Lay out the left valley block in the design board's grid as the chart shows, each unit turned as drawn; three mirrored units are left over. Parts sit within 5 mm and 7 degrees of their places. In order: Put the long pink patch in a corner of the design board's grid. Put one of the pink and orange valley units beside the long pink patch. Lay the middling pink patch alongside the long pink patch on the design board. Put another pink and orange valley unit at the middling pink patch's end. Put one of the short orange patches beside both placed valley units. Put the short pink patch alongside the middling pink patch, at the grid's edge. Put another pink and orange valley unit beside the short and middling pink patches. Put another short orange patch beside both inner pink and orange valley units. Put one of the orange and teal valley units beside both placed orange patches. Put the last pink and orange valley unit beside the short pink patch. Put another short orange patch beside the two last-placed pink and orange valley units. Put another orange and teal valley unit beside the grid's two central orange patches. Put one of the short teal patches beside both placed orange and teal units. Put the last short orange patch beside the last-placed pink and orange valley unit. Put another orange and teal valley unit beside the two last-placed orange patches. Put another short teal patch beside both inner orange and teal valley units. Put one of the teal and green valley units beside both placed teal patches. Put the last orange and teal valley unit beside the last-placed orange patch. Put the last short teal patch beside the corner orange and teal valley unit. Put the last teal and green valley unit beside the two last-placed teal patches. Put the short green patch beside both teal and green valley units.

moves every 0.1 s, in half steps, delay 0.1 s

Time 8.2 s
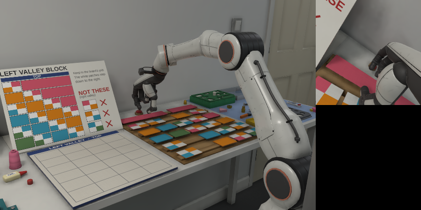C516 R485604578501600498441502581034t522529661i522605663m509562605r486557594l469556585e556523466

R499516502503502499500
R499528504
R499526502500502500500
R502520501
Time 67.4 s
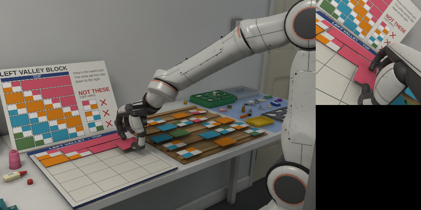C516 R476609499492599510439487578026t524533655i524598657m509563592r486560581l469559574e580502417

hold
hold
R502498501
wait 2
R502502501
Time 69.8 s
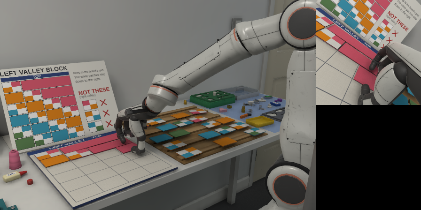C516 R476612499492599510439488578030t523531656i524601657m509563592r486560581l469559574e578502418

Rt500495502r501500500l499500500
R503502499
R503496499t500494502
R504488500t499491506i498504506m500500501r499499501l501500501
R507476505500500500500m500499507r499497504l502498504
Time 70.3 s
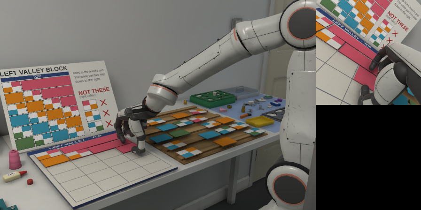C516 R476611499492599510439488578035t523526659i523603659m509563592r486560582l468559574e579502418

R514466514t498496504i499502503m500500508r500496505l501499503
R530466533t497503501m500500508r500499508l501497505
R547470552498502499500t499506499m500499506r500500507l501497504
R562480568497502497500t501505498m500499505l501498504
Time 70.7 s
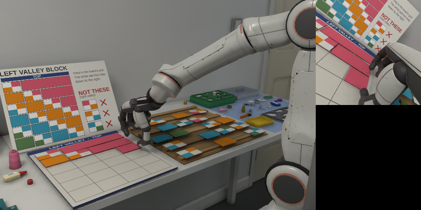C516 R482605506493599509439489579036t521526662i522605662m509562602r486557591l470555580e582502416

R571488578r500500503
R576496582497500497500l500500502
R577498583497500497500l500501502
R576498582497500497500
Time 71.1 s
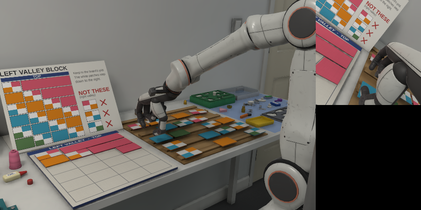C516 R497604523494600506439492579033t522529661i522605662m509562605r486557593l470555583e580502419

R576500581500500496500l500501501
R576500581500502496500
R575500578498502495500
R576500581498500495500
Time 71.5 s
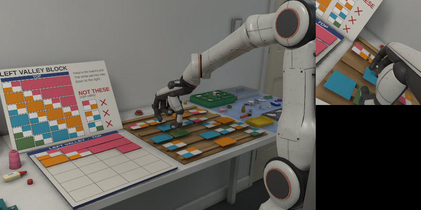C516 R513603540497600503439496579033t522529661i522605662m509562605r486557594l469555584e578503428

R573502579497500497500
R573502579497502497500
R574504580
R575506578500500496500
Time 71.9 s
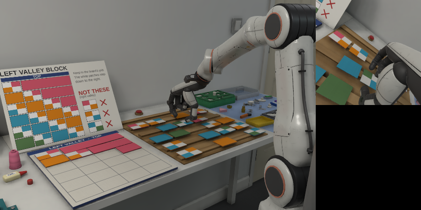C516 R528604558499600500439499579033t522529661i522605662m509562605r486557594l469555584e577506441

R573508577500500496500
R563506569499502497500
R553506557
R537504538
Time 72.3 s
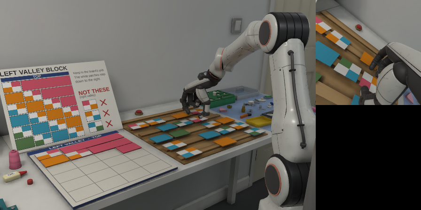C516 R542606573500600498439501579033t522529661i522605662m509562605r486557594l469555584e579511454

R519502518501500498500
hold
hold
hold
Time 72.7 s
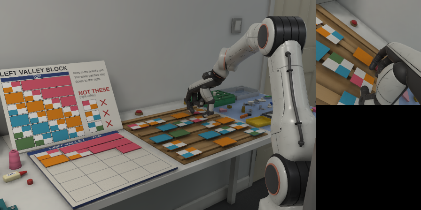C516 R545607576501600498439502579033t522529661i522605662m509562605r486557594l469555584e579512456

R501498498
R501500498
R501510498500502500500
R501520496
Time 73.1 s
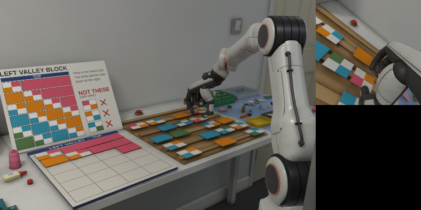C516 R545607576501600498440502580033t522529661i522605662m509562605r486557594l469555584e579512456

R501522496
R501516498t501503496i501497495
R501510498t501505494i501495494
R499508497i501495496
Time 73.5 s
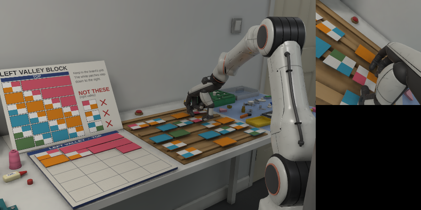C516 R545612576501600498440502580029t523532657i523601657m509562605r486557594l469555584e579512457

R501506498i501496499
R501506498t501501500i501495500
Rt501502500i500499500
Rt500500502i500499500l501500500
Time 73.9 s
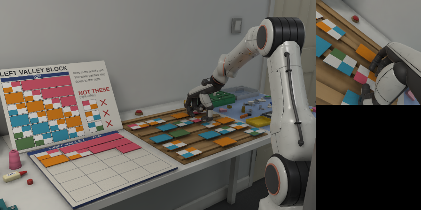C516 R545613576501600498440502580026t523533655i524598657m509562605r486557594l469555584e579513457

Rt499502501i500497499m500500496r500500496l501501497
Rl501501496
Rt501505498i501494499m500500495r500500496
R501496498m500500495r500500496l501501497
R499486497r500500496l500501497
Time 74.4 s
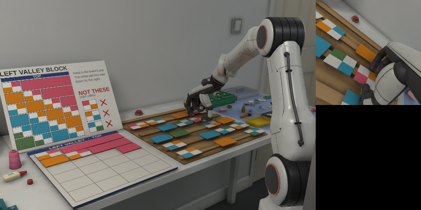C516 R545613576501600498440502580026t523533656i524598657m509562600r486557589l470556580e579513457

R494474498500504500500t500505498m500500496r500501496l500501497
R487466495500512500500m500500496r500501496l500501497
R472468485500524500500
R461472474500532500500m500501497r499501497l500501498
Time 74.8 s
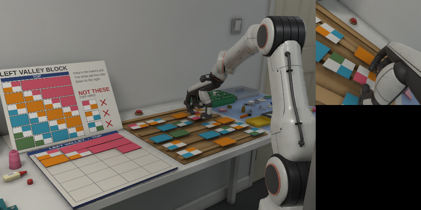C516 R543608575501600498445502584026t523532656i524597657m509562594r486558584l470558576e578511453

R455478468501536498500
R458486465501538498500r499502498l500500499
R459494463501538498500
R460496463501536498500
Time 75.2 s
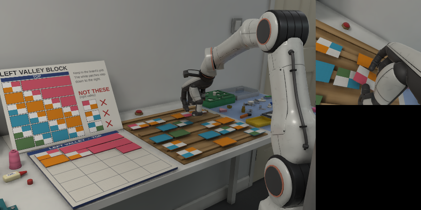C516 R534604568500600498471502596026t523532655i524597657m509563592r485559581l469559574e574507445

R459496461498536499500
R459498461498538499500
R458498458499542497500
R454498452499546497500
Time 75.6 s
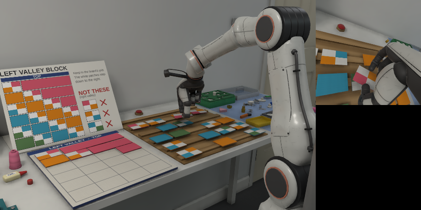C516 R525604560499600497499503600026t523532655i524597657m509563592r485560581l469559574e571506440

R444500440496558499500
R436500433496566499500
R433500429496568499500
R434500426496570499500
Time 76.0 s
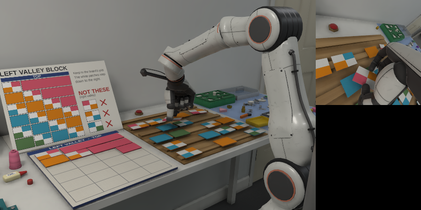C516 R513603548497600498542503590026t523532655i524597657m509563592r485560581l469559574e564507439

R435502424494572498500
R436502426494570500500
R433504423493570502500
R435504424495568502500
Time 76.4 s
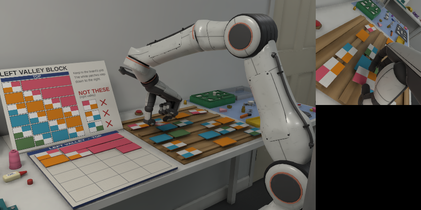C516 R499603532495600499583505556026t523532655i524597657m509563592r485560581l469559574e550513444

R437504424495568502500
R436502422495570502500
R437504424495570502500
R436504422494570504500
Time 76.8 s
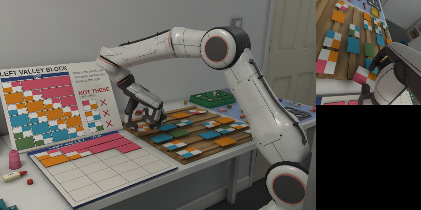C516 R485603516493600502600507507026t523532655i524597657m509563592r485560581l469559574e537522448

R437506423494570504500
R437508423496570505500
R437510424496570505500
R441510426496566505500
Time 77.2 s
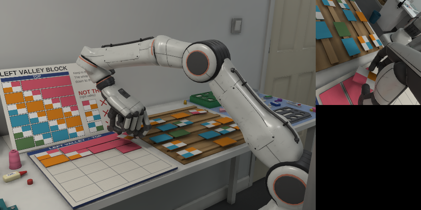C516 R471605500494600506589509455026t523532655i524597657m509563592r485560581l469559574e529530450

R446508434496560505500
R458506448496546505500
R474504467496528505500
R489502483496514505500
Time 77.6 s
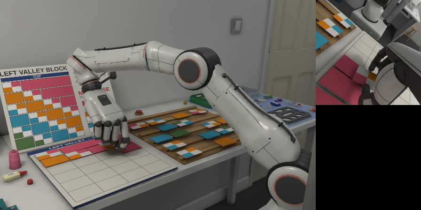C516 R461607487496600508564509424026t523532655i524597657m509563592r485560581l469559574e526533450

hold
R500498500
hold
R501498498
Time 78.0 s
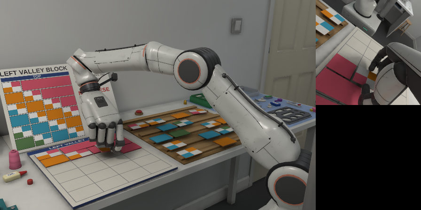C516 R460607486495600507561509422026t523532655i524597657m509563592r485560581l469559574e526533451

hold
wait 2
R503496499
hold
R503498499
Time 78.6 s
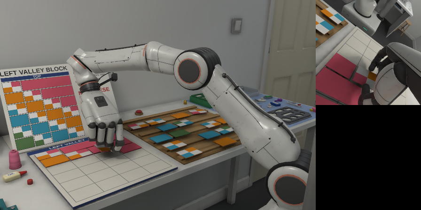C516 R460607486495600507561509422026t523532655i524597657m509563592r485560581l469559574e526532451

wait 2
R504504500502502501500
R505510498502504501500
R505514498
R504514500
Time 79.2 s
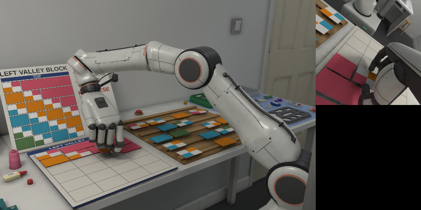C516 R460609485495600508560509421026t523532655i524597657m509563592r485560581l469559574e527532450

R502512501
R502510501
R503508499
R504508500t500504498i500496498
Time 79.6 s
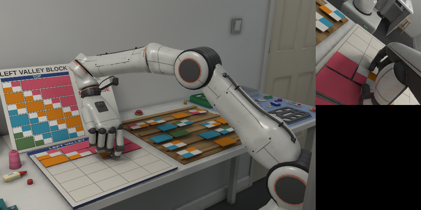C516 R460612486495600508560509421026t523532655i524597657m509563592r485560581l469559574e526532450

Rt500502499i500498499
R502500501t500501500i500501500
Rt500499500i500502501
Rt500498500i500503501
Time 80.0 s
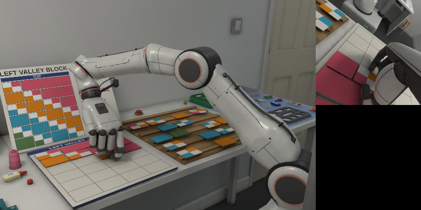C516 R460612486495600508560509421027t523532655i524597656m509563592r485560581l469559574e526532450

Rt500497501i500504501
hold
Rt500499500i499505501
Ri499505501
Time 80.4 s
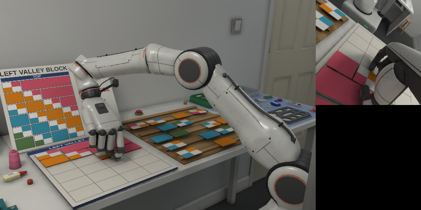C516 R460612486495600508560509421031t523529656i524600656m509563592r485560581l469559574e526532451

Ri499505501
hold
Ri499505502
hold
Rr501500500l499500500
R503496499
R503488499t499498503i499506503
R503478503500498500500t497499504i498509508m500499506r499498505l502498504
